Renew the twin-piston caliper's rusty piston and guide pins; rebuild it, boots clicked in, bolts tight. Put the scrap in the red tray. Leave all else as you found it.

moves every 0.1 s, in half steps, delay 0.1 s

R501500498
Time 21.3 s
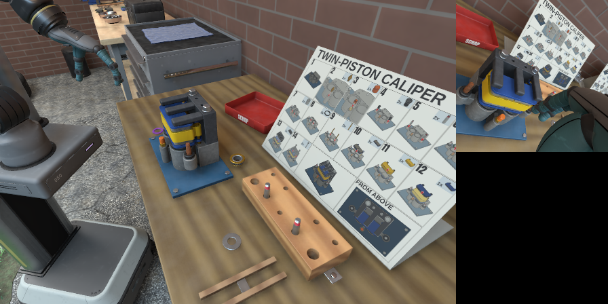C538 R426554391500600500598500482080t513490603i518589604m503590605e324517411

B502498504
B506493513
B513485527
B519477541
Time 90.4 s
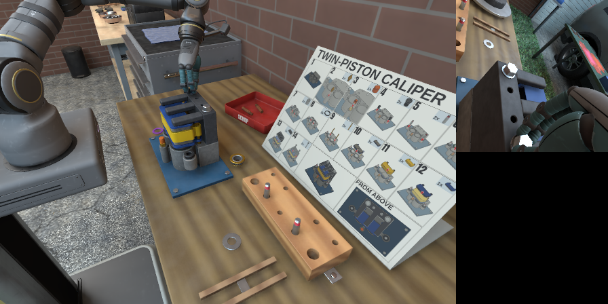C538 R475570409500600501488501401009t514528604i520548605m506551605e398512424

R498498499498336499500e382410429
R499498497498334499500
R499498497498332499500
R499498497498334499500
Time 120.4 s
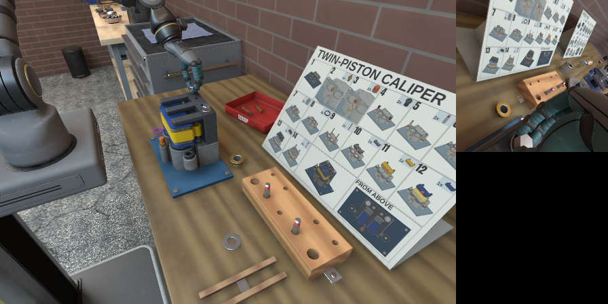C538 R475568409500600501585500447010t512528604i520549606m505551606e380492401

R499506502500364500500e537438343
R498510499500382500500
R501510498498398499500
R502506496498406499500
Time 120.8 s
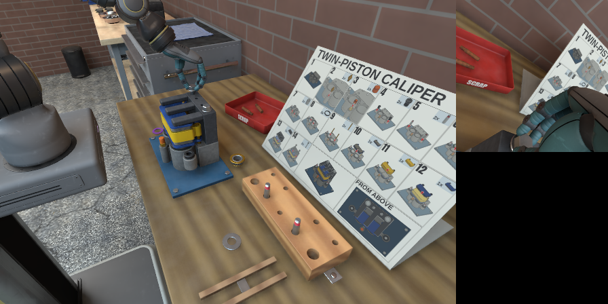C538 R475568410499600501599501515010t512528604i520549606m505551606e385483379

R502504496498406499500
R502502496498402499500
R503500499501398498500
R503496499502384496500
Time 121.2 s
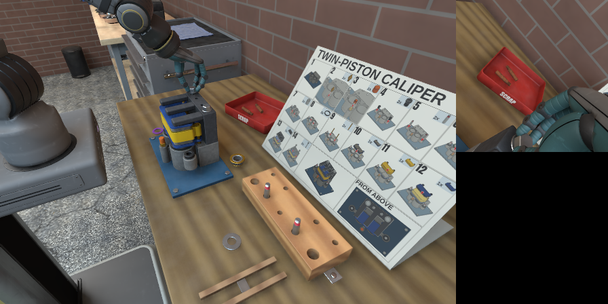C538 R475569409498600499580502560009t513528604i520549606m504552606e392483372

R502496501502364496500
R501496503502346496500t497515495i498490497m500490495
R500496500501336498500
R502496496501332498500t494515495e631546492
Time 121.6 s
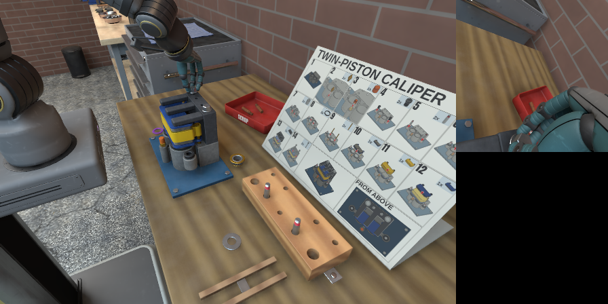C538 R474569410499600500524501597008t518528604i520548605m504550606e407485371

R507496495501332498500t493515494i499494497m501490494
R509498496500332500500t496514495i499495498m501492497
R511498497500332500500t496514495i499495498m500493498
R511498497500332500500
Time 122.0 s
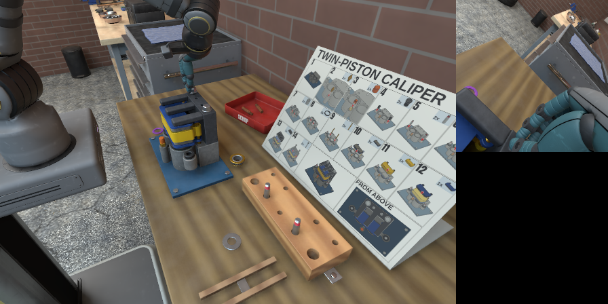C538 R474569410500600500441500581001t522532603i519545604m505548604e425493371

R510498498500332500500
R510500498500362500500i499492497m500492497
R511498501500408500500i499491497
hold
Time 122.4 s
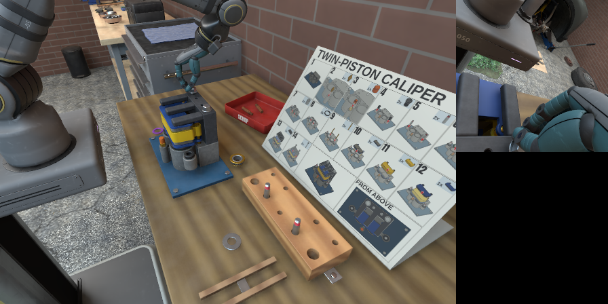C538 R474569409499600500401499512000t524541600i520546605m505546604e434501377

Rt491504499
Ri498489496
Rm500493496
Rt494504498
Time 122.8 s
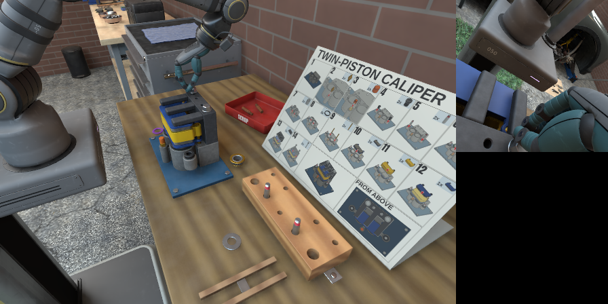C538 R474569409498600500400498499000t524542600i521547606m505545605e435502377

Rt493501499i497491496m500495497
Rt491491503i499500499m500504500
Rt490480504i500510499m500512500
Rt490477505i499513500m500514501
Rt488476503m500513500
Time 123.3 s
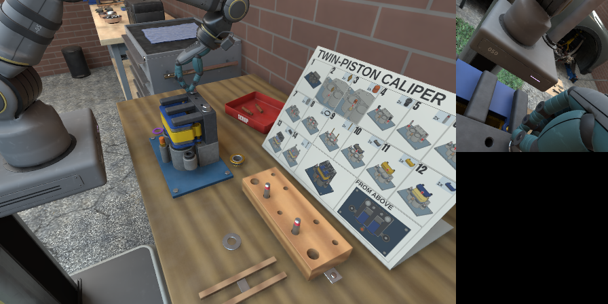C538 R475569409499600500400499499011t521530603i521553605m505555605e435502377

R503500504t487481501m500506500
Rt495494500m500502500
Rt500501500
R501500498499530497500
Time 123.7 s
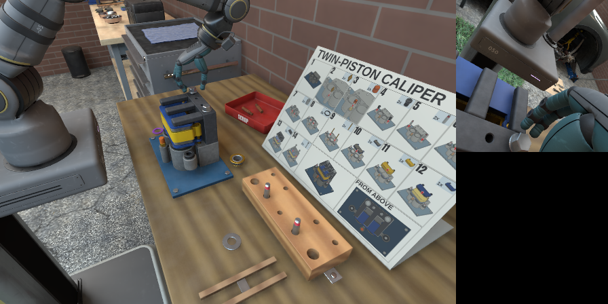C538 R475569410499600500400499499032t511515604i520560606m505561605e435502378

R501500498499578497500
R501500498500624500500
R501498498500652500500
R501498498502664501500
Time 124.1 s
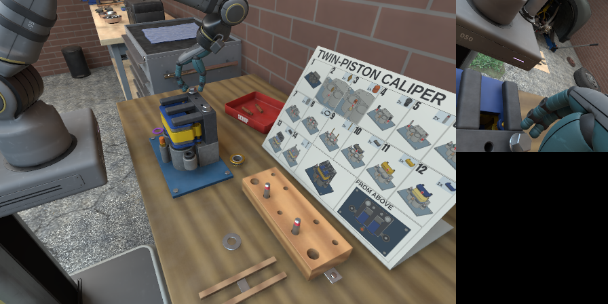C538 R475569410500600500411500545029t512518604i520560606m505561605e431498373

R501498498502668501500
R501498498502668501500
R501498498502668501500
R501498498502668501500
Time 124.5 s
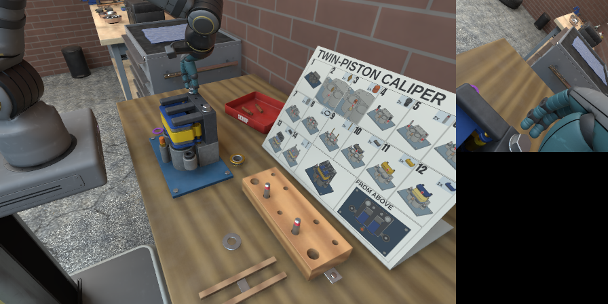C538 R475569410500600500477500597029t512518604i520560606m505561605e415488370

R502500496500668500500
R502500496500658500500
R502500496500644500500
R502500496500630500500
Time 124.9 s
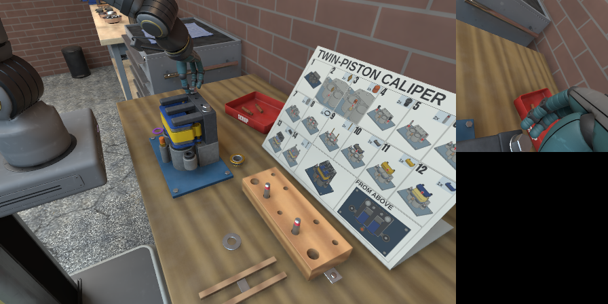C538 R475569409499600499558501582029t512518604i520560606m505561605e396483371

R503498499501618498500e431498529
R504496502502608496500
R505494503502600496500e445508575
R503496504504604497500
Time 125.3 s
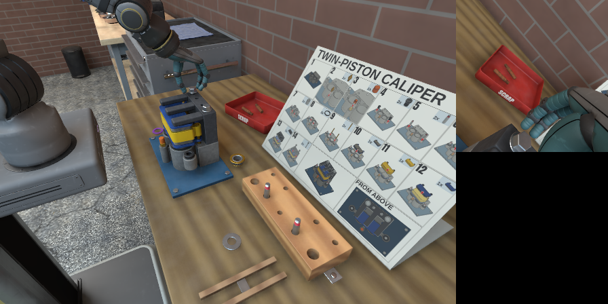C538 R475568409500600500593501536029t512518604i520560606m505561605e386483377

R503498504503622499500
R502506501500642500500
R501510498499658502500
R501514498499666502500
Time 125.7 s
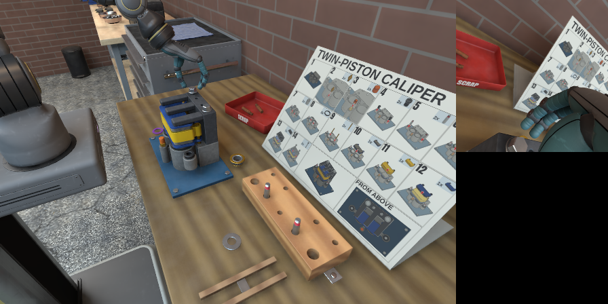C538 R475567410500600501596500471029t512518604i520560606m505561605e377492402

R501514498499668502500
R501510498500670500500
R501508498499670502500
R501504498499670502500
